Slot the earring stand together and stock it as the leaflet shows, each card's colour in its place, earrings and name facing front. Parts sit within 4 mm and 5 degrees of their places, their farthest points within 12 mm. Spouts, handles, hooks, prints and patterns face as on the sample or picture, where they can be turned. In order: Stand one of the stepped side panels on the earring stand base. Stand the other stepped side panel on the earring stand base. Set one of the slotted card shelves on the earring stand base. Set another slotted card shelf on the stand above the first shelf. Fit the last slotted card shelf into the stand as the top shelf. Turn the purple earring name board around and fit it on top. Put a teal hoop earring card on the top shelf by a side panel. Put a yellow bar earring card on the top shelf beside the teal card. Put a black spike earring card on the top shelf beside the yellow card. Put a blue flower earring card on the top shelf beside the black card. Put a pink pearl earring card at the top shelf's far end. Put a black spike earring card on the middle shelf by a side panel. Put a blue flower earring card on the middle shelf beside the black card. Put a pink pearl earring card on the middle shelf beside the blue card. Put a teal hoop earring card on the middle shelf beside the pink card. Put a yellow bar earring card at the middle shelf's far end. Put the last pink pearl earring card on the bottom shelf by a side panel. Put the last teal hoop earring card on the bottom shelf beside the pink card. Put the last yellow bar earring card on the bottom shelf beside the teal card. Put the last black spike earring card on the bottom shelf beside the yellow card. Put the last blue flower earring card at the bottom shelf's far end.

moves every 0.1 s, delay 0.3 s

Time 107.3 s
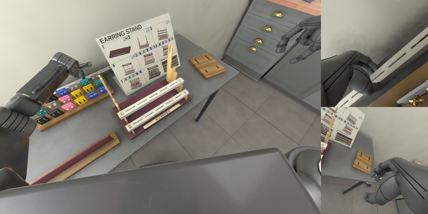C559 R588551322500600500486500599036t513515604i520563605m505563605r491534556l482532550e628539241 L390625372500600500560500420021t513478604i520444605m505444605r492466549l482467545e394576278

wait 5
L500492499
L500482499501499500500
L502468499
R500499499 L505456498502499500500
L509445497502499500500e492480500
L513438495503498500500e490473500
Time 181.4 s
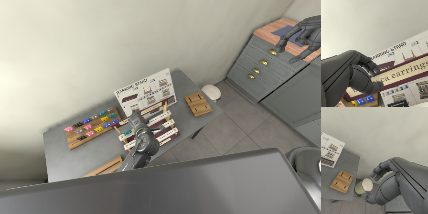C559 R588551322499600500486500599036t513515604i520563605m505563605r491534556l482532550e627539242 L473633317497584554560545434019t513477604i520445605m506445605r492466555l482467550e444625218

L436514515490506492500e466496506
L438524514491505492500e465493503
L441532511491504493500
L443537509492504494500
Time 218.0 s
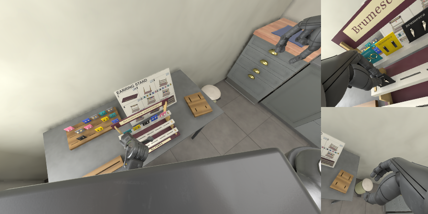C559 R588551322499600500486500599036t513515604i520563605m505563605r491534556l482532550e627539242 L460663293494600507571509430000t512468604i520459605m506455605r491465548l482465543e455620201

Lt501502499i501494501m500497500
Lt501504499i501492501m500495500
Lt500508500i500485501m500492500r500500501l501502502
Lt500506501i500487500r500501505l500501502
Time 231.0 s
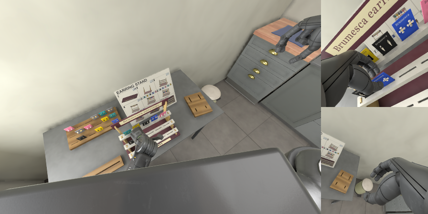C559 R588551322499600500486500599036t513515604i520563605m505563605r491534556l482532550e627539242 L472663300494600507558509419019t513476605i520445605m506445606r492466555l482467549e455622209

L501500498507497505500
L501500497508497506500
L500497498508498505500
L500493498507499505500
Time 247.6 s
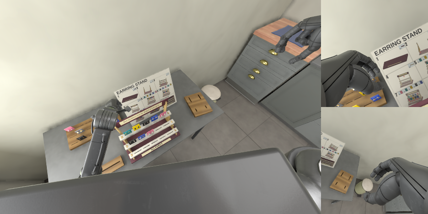C559 R588551322499600500486500599036t513515604i520563605m505563605r491534556l482532550e627539241 L448634328517594529556515418020t512477605i520444605m505445605r492466555l482467550e432624228

L457552519496501497500
L460554517496501498500
L462555515496502498500
L467552512497501498500
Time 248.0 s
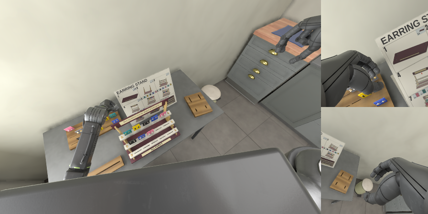C559 R588551322499600500486500599036t513515604i520563605m505563605r491534556l482532550e627539241 L431651337522595523554508416020t512477605i520444605m505445605r492466555l482467550e423622233

L473546509497501498500
L481538506
L487529503498501499500
L493519501
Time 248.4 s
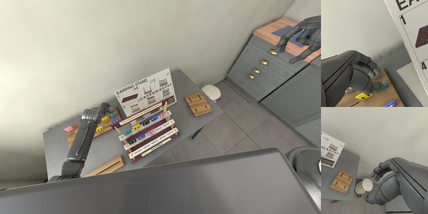C559 R588551322499600500486500599036t513515604i520563605m505563605r491534556l482532550e627539241 L419668343525595518552502415020t512477605i520444605m505445605r492466555l482467550e418619239

hold
L498504499
hold
hold
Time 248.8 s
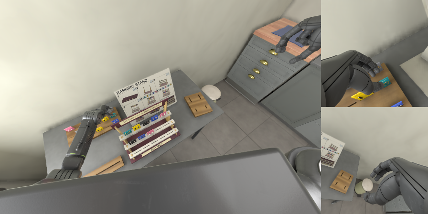C559 R588551322499600500486500599036t513515604i520563605m505563605r491534556l482532550e627539241 L415677344527595516551500414020t512477605i520444605m505445605r492466555l482467550e417618243

L500500499
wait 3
L501500499
hold
hold
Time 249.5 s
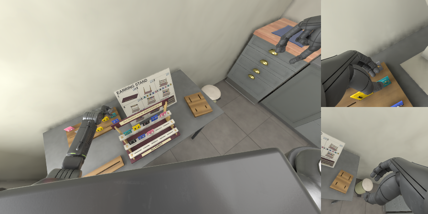C559 R588551322499600500486500599036t513515604i520563605m505563605r491534556l482532550e627539241 L415678344527595516551500414020t512477605i520444605m505445605r492466555l482467550e417618244

hold
L499505499t500496500i500503500m500504500
L499511499t500494500i500505500m500505500
L499515499t500494500m500506500
L499515499t500494500i500505500m500506500
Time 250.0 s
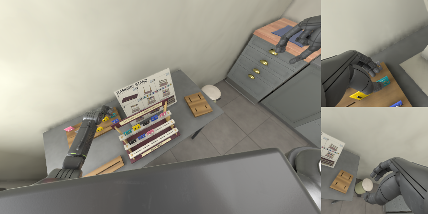C559 R588551322499600500486500599036t513515604i520563605m505563605r491534556l482532550e627539241 L415678344527595516551500414019t512476605i520444605m505445606r492466555l482467550e417618244

L499511498t500495500i500505500m500506500
Lt500495500i500505500m500506500
L499501499t500495500i500506500m500505500
Lt500499500i500505500m500501500
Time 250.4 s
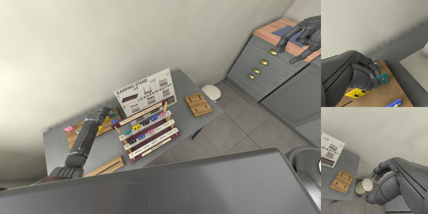C559 R588551322499600500486500599036t513515604i520563605m505563605r491534556l482532550e627539241 L415682344527595516551500414007t512470605i520450605m505451606r492466555l482467550e418618245

Lt501494498i499501499m500503498
Lt501490496i498501498m500504497r500500498l501500498
hold
L500499499t500491497i499504499m499506498r500500498l501500498
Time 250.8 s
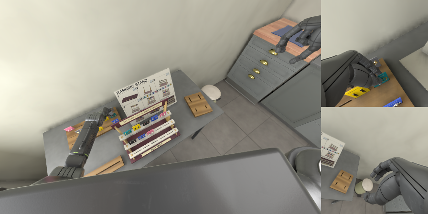C559 R588551322499600500486500599036t513515604i520563605m505563605r491534556l482532550e627539241 L415683344527595516551500414000t512467606i521456606m505455607r492466555l482467550e419618246

L500493499r500500498l500500498
L500485499m499507497r500500498l500500498
L500476498501500500500
L503468496501501501500r500500498l500499498
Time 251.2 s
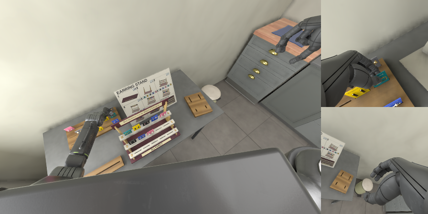C559 R588551322499600500486500599036t513515604i520563605m505563605r491534556l482532550e627539241 L415683344527595516551500414000t513465604i519454605m505455606r492466553l483467548e419618246

L508458492501502501500
L513448489502504501500e486497481
L519442485502505500500m500505498r500499498l500499499
L524439483503506499500
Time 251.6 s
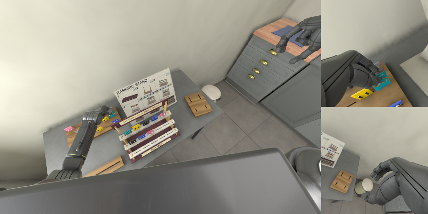C559 R588551322499600500486500599036t513515604i520563605m505563605r491534556l482532550e627539241 L416675344526595516551501414000t512466605i520455606m505456606r492466550l482467545e417618243

L528440482504507498500
L532441481504508497500
L535443481505508496500
L537444481505508495500
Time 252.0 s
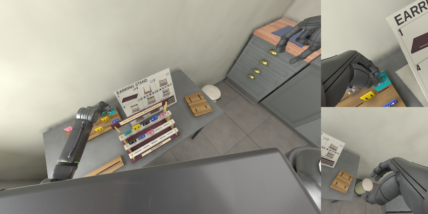C559 R588551322499600500486500599036t513515604i520563605m505563605r491534556l482532550e627539241 L422657339527595518547503412000t512466605i520455606m505456606r492465548l482466544e414618236

L540447480505507494500
L543449480506507493500
L546453480506507492500
L549456480506506492500
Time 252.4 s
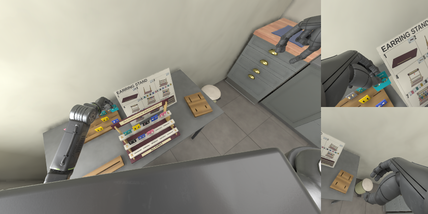C559 R588551322499600500486500599036t513515604i520563605m505563605r491534556l482532550e627539241 L433638334532593520539507408000t512466605i520455606m505456606r492465548l482466544e411617232

L553462480506505491500
L556467479506503491500
L560476479506501492500
L562485479505499493500
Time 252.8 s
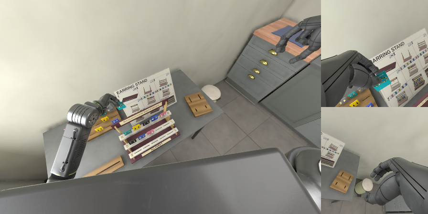C559 R588551322500600500486500599036t513515604i520563605m505563605r491534556l482532550e627539242 L449622328540588524534510406000t512466605i520455606m505456606r492465548l482466544e414618231

L563499480503497494500e545512489
L561513481501495497500e537508489
L556528482498492500500e535505485
L549541484497490502500e537503481
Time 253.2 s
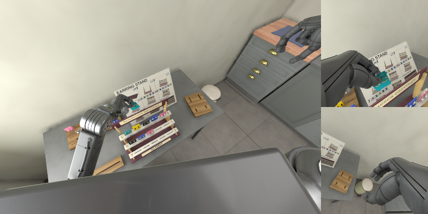C559 R588551322500600500486500599036t513515604i520563605m505563605r491534556l482532550e627539242 L469615321547583529534513407000t512466605i520455606m505456606r492465548l482466544e425623230

L540551486495490504500
L532557488495490506500
L524560491495491507500
L517560493495492506500e522499489
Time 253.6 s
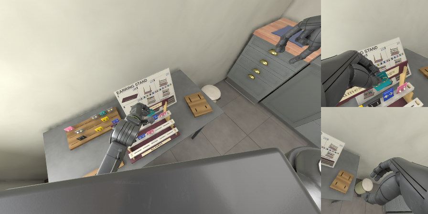C559 R588551322500600500486500599036t513515604i520563605m505563605r491534556l482532550e627539242 L487625316545584532543511410000t512466605i520455606m505456606r492465548l482466544e438625225

L511555494496494505500e514499494
L506547495497496503500e502500501
L503537497498497502500e493501507
L500527499e491501508
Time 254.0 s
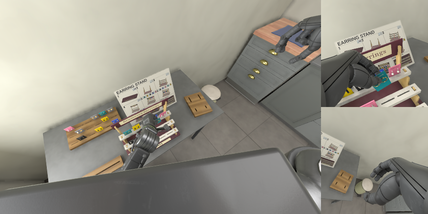C559 R588551322499600500486500599036t513515604i520563605m505563605r491534556l482532550e627539242 L495645314535588531551509415000t512466605i520455606m505456606r492465548l482466544e448625219

L499516499
hold
Lt499491497i500503499m500506497
hold
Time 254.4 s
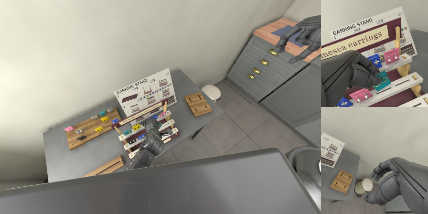C559 R588551322499600500486500599036t513515604i520563605m505563605r491534556l482532550e627539242 L496656313532590530553509416000t512466605i520455606m505456606r492465548l482466544e447625220

hold
hold
hold
hold
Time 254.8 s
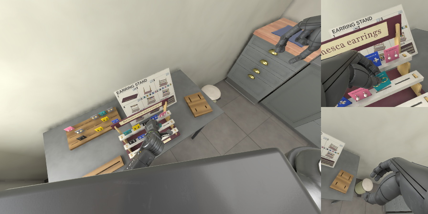C559 R588551322499600500486500599036t513515604i520563605m505563605r491534556l482532550e627539242 L496658313532590530554509416000t512466605i520455606m505456606r492465548l482466544e447625220

L498499499
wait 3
L499500499500501500500
L500502498501503502500
L501504498503506503500
L500505498503506503500
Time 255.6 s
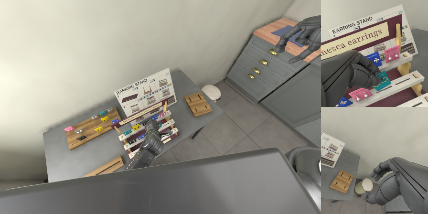C559 R588551322499600500486500599036t513515604i520563605m505563605r491534556l482532550e627539242 L496658313532590530554509416000t512466605i520455606m505456606r492465548l482466544e447625220

L498506499
L497506500500502501500
L499506501498501504500t501491497m499506496
L502505502496500508500
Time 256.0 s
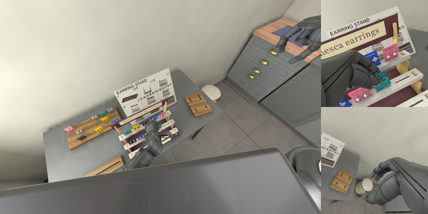C559 R588551322499600500486500599036t513515604i520563605m505563605r491534556l482532550e627539242 L496659313531590530549512414000t512466605i520455606m505456606r492465548l482466544e445625220

L504504502495498509500
L503504502495493507500
L501505502496490505500
L500504501498491503500
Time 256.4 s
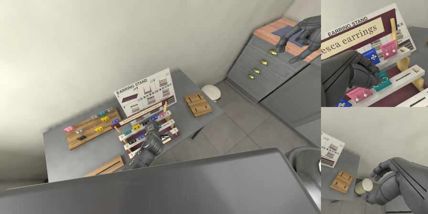C559 R588551322499600500486500599036t513515604i520563605m505563605r491534556l482532550e627539242 L496661313528592528547513413000t512466605i520455606m505457605r492465548l482466544e445625222

hold
hold
L499500499500499500500
hold
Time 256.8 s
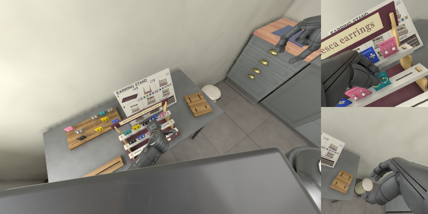C559 R588551322499600500486500599036t513515604i520563605m505563605r491534556l482532550e627539242 L496663314519595526554512417000t512466605i520455606m505456605r492465548l482466544e452625224

hold
Lt500495499i500501500m500503499
Lt500499500i500501500m500501500
Lt500501500i500499500m500499500
Lt500502500i500498500m500499500
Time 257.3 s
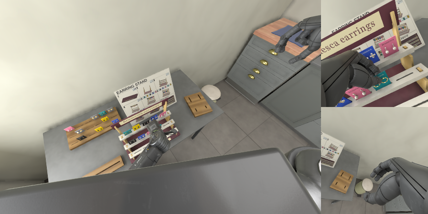C559 R588551322499600500486500599036t513515604i520563605m505563605r491534556l482532550e627539242 L496663314518595526555512418000t512466605i520455606m505456605r492465548l482466544e453625224

Lt500502499i500497499m500498499
Lt500503500i500497500m500497500
Lt500507500i500493500m500493500r500500502l500500501
Lt500508500i500492500m500492500r500502503l500500503
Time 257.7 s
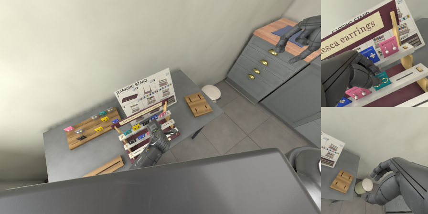C559 R588551322499600500486500599036t513515604i520563605m505563605r491534556l482532550e627539242 L496663314518595526555512418000t512467605i521454606m505455606r492465548l482466544e453625224

Lr500501505l500501502
hold
Li499500500r500499503l500500501
Lr500500502l500500501
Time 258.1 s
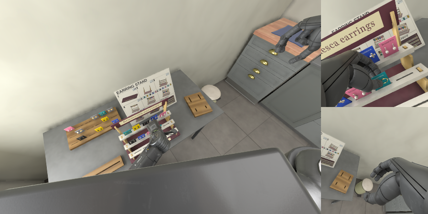C559 R588551322499600500486500599036t513515604i520563605m505563605r491534556l482532550e627539242 L496663314518595526555512418014t512474605i520447605m505448606r492466550l482466545e453625224

Ll500500501
L500500499501499501500l500500501
L500500499503498502500r500500501l501501503
L500500498505496504500
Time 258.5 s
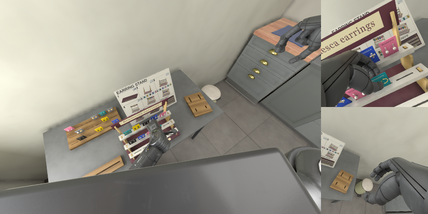C559 R588551322499600500486500599036t513515604i520563605m505563605r491534556l482532550e627539242 L496663314518595526555512418019t512477605i520445605m505445606r492466554l482466547e453625224

L500500498507495505500
L500500498508495506500
L501498498508496506500
L501494498507498505500
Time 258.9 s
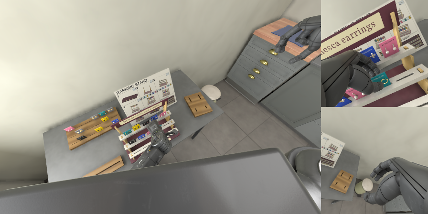C559 R588551322499600500486500599036t513515604i520563605m505563605r491534556l482532550e627539242 L496663314514594530557517420019t512477605i520445605m505445606r492466556l482467550e454625223

L500490498506499505500
L500488498506500505500
L500486498506500505500
L500485498506500505500
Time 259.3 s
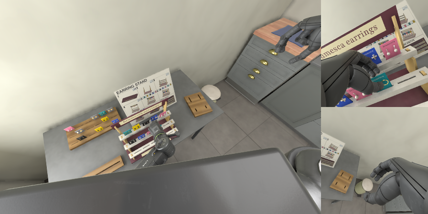C559 R588551322499600500486500599036t513515604i520563605m505563605r491534556l482532550e627539242 L497663314508592538559526424019t512477605i520445605m505445606r492466556l482467550e456625223

L498479498e497500500
L495470499
L488459501500501500500e499500494
L479450503498501498500
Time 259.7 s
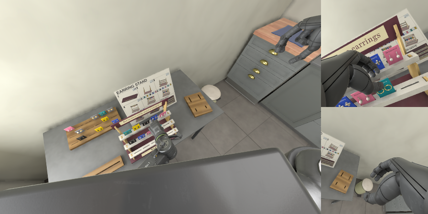C559 R588551322499600500486500599036t513515604i520563605m505563605r491534556l482532550e627539242 L497658314502590544557535426019t512477605i520445605m505445606r492466556l482467550e456625222

L468446506497501497500e499500492
L458447509497501497500e497500497
L450453512496502497500e497500500
L443462515496502497500e495501505
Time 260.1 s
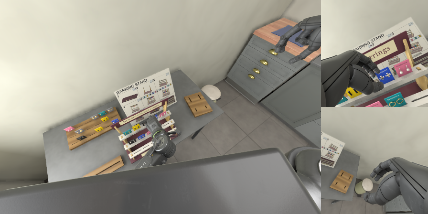C559 R588551322499600500486500599036t513515604i520563605m505563605r491534556l482532550e627539242 L492644314503590544557534425019t512477605i520445605m505445606r492466556l482467550e455624221

L438473518495502496500
L435485520495502496500
L434497521495502496500e459502521
L434508522495502496500e451500519
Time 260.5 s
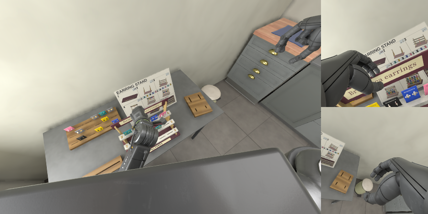C559 R588551322499600500486500599036t513515604i520563605m505563605r491534556l482532550e627539242 L479631318507592539557529423019t512477605i520445605m505445606r492466556l482467550e454625220

L435517521495502495500e450497515
L437524520495502495500
L439531518495502496500
L442536516495502496500
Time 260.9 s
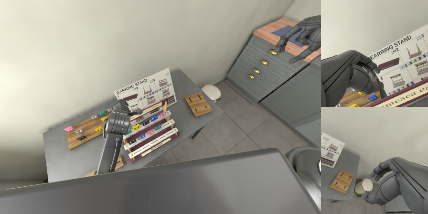C559 R588551322499600500486500599036t513515604i520563605m505563605r491534556l482532550e627539242 L458629325512594533556521420019t512477605i520445605m505445606r492466556l482467550e443625226

L443540514495501496500
L445543512496501497500
L446545510496501497500
L448548508497501497500
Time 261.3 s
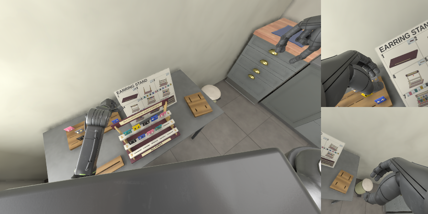C559 R588551322499600500486500599036t513515604i520563605m505563605r491534556l482532550e627539241 L437640332519595526554512417019t512477605i520445605m505445606r492466556l482467550e429623229

L449549506497501497500
L452550504497501497500
L457548502497501498500
L465544501497501498500
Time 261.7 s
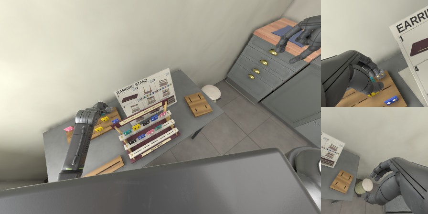C559 R588551322499600500486500599036t513515604i520563605m505563605r491534556l482532550e627539241 L422653336522595522553507415019t512477605i520445605m505445606r492466556l482467550e419621231

L473537499497501499500
L482529499
L490520499
L496511499
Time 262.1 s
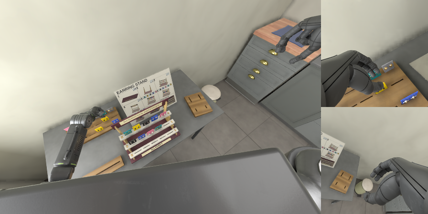C559 R588551322499600500486500599036t513515604i520563605m505563605r491534556l482532550e628539241 L406671337526595518552502414019t512477605i520445605m505445606r492466556l482467550e413618235

hold
L499501499
hold
hold
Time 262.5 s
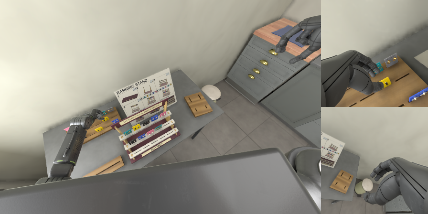C559 R588551322499600500486500599036t513515604i520563605m505563605r491534556l482532550e628539241 L403677337526595516551500414019t512477605i520445605m505445606r492466556l482467550e412617238

L500506499t500497500i500502500m500503500
L500512499t500494500i500505500m500506500
L500516498t500494500
L500516498t500494500i500505500m500506500
L500511498t500495500i500505500m500506500
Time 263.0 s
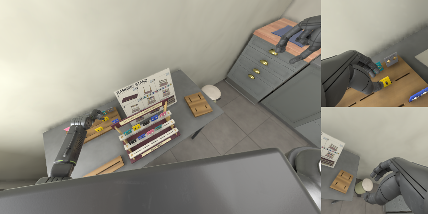C559 R588551322499600500486500599036t513515604i520563605m505563605r491534556l482532550e628539241 L402678337526595516551500414018t512476605i520446605m505446606r492466556l482467550e412617238

Lt500495500i500505500m500506500
L500502499t500494500i500506500m500505500
Lt500497499i500501500m500501499
Lt501493497i500502498m500503497r500500498l500500499
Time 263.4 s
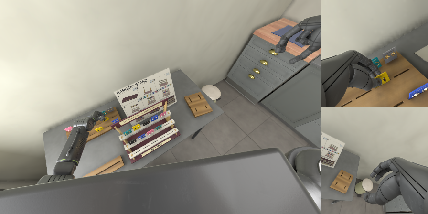C559 R588551322499600500486500599036t513515604i520563605m505563605r491534556l482532550e627539241 L403683337526595516551500414002t512468605i520453606m505455606r492466556l482467550e413617239

Lt501492496i499502498m500504497l500500498
Lt501492497i499503499m500506498r500500497
L500498499l501500498
L500492499r500500498l501500498
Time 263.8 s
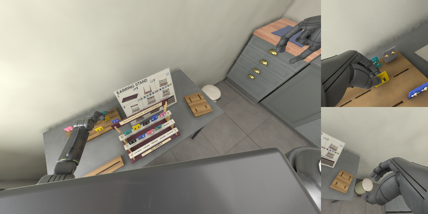C559 R588551322499600500486500599036t513515604i520563605m505563605r491534556l482532550e627539241 L403683337526595516551500414000t513466605i520455605m505456605r492466555l482467550e413617240

L500485499r500500498
L500474499r500500498l500500498
L501465499499500499500
L503452499m499504498r500500498
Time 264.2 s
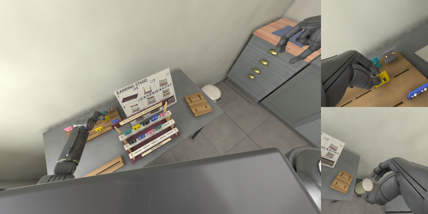C559 R588551322499600500486500599036t513515604i520563605m505563605r491534556l482532550e628539241 L403682337526595516551501414000t513466604i519456605m506456606r492466552l483467547e413617239

L506442498499500498500e484492490
L512435498498500497500
L518432497498500496500r499499499l500499499
L525433496498500495500
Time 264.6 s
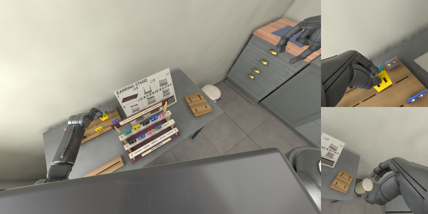C559 R588551322499600500486500599036t513515604i520563605m505563605r491534556l482532550e628539241 L403670337527595516552500414000t513467604i519455605m505457606r492466550l483467545e411616237

L531435495498500493500
L538440494498500490500e492494508
L544444494499500487500e483488508
L549450492501501485500e476483507
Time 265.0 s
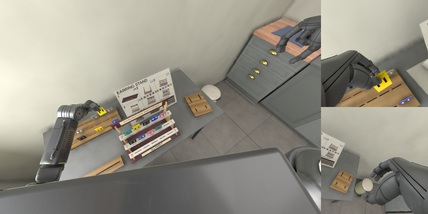C559 R588551322500600500486500599036t513515604i520563605m505563605r491534556l482532550e628539241 L410648336530594514552496415000t513466604i519455605m505457606r491466549l482466544e407614235

L554456491503501484500e474480505
L558461489505501483500e477481504
L561467488507500482500t499492498r500499499l500499499e487489503
L564472487508500483500
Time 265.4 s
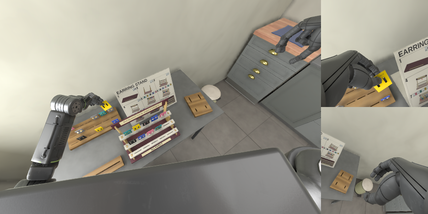C559 R588551322499600500486500599036t513515604i520563605m505563605r491534556l482532550e627539241 L424630334543589514551489415000t513466604i519455605m505457606r491466549l482466544e403611237

L567477487509500484500
L569481486510500488500
L570486486510499492500
L571492486509499497500
